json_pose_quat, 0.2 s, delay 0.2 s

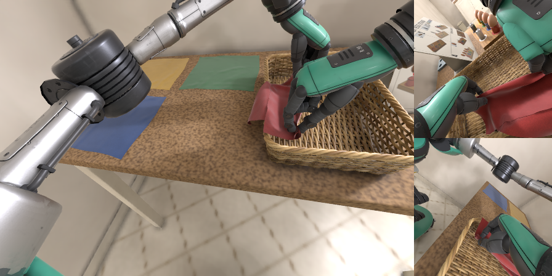R 490 -19 870, -2 10 -99, -14 98 11, 0, tips 15 46 124, 16 61 124, 7 45 62, -10 43 56, -22 42 51. L 658 -4 869, -1 11 -99, -15 98 11, 0, tips 16 -53 123, 15 -69 124, 6 -46 63, -10 -43 56, -22 -42 51. Base. Head 22 28. Camera 242 34 1097, 59 33 -73, 35 -93 -14
{"right": {"position": [0.490, -0.019, 0.870], "rotation": [0.005, 0.072, -0.996, -0.053], "gripper": 0.000, "thumb": [0.015, 0.046, 0.124], "index": [0.016, 0.061, 0.124], "middle": [0.007, 0.045, 0.062], "ring": [-0.010, 0.043, 0.056], "little": [-0.022, 0.042, 0.051]}, "left": {"position": [0.658, -0.004, 0.869], "rotation": [0.002, 0.073, -0.996, -0.058], "gripper": 0.000, "thumb": [0.016, -0.053, 0.123], "index": [0.015, -0.069, 0.124], "middle": [0.006, -0.046, 0.063], "ring": [-0.010, -0.043, 0.056], "little": [-0.022, -0.042, 0.051]}, "base": [0.000, 0.000, 0.000], "head": [0.386, 0.488]}

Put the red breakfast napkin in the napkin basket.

{"right": {"position": [0.494, -0.054, 0.843], "rotation": [0.009, 0.071, -0.993, -0.098], "thumb": [0.016, 0.058, 0.120], "index": [0.017, 0.053, 0.122], "little": [-0.021, 0.041, 0.051]}, "left": {"position": [0.663, -0.035, 0.845], "rotation": [0.004, 0.073, -0.992, -0.101], "thumb": [0.016, -0.059, 0.120], "index": [0.016, -0.062, 0.123], "middle": [0.006, -0.045, 0.063], "ring": [-0.011, -0.043, 0.056], "little": [-0.021, -0.041, 0.052]}, "head": [0.385, 0.488]}
